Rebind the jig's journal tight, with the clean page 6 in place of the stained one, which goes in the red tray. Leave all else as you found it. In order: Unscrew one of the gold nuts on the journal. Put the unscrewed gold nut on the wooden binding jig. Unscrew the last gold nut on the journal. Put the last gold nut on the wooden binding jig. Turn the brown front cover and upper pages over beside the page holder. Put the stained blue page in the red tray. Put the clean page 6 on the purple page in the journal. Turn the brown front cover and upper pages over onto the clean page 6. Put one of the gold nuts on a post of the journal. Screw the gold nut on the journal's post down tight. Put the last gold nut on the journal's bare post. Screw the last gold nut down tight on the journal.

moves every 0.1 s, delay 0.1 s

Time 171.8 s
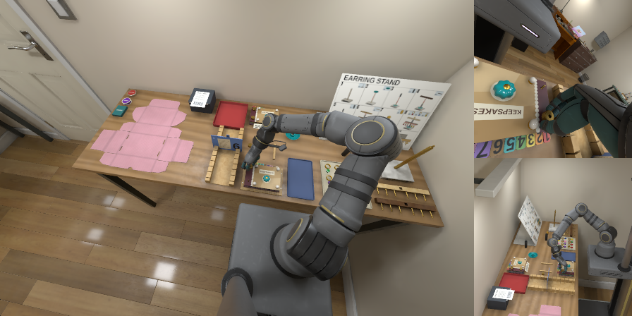C559 R514666339500600500424500435016t513524605i518553606m503553605e573576307 E509560

Rt500506499i500495499m501499500
Rt501512497i499491497m501498498
Rt501513496i499491497m501498498
R501500500500496500500m500497498
R500500500500475500500
R500500500500450500500t501511497i500491497
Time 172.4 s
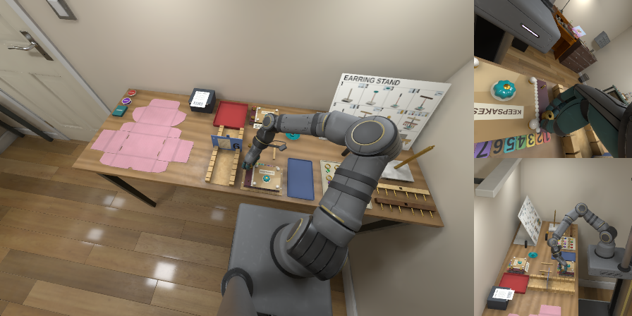C559 R514666339500600500424500435014t513525604i518553606m504552605e573576307 E509560

R500500501500432500500
R500499500500425499500t501513497i500490497m500496499
R500499500500424499500t501514496
R500499500500424499500t501516495i499489496m500495498
